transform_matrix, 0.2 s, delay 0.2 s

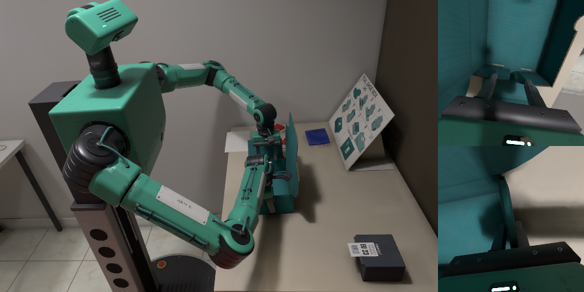R 502 71 30, 20 0 -98, 4 -100 0, 20. L 492 305 93, 0 -2 -100, -100 -3 0, 59. Base. Camera 497 -858 940, -15 82 -55, 99 9 -12
right matrix: 0.978 0.035 0.204 0.502 0.035 -0.999 0.003 0.071 0.203 0.004 -0.979 0.030; gripper: 0.020
left matrix: 0.032 -0.999 0.004 0.492 -0.999 -0.032 -0.019 0.305 0.019 -0.003 -1.000 0.093; gripper: 0.059
base: 0.000 0.000 0.000

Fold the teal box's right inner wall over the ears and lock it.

right matrix: 0.974 0.035 0.224 0.503 0.034 -0.999 0.007 0.064 0.224 0.001 -0.975 0.029; gripper: 0.008
left matrix: 0.032 -0.999 -0.001 0.491 -0.999 -0.032 -0.021 0.305 0.021 0.001 -1.000 0.086
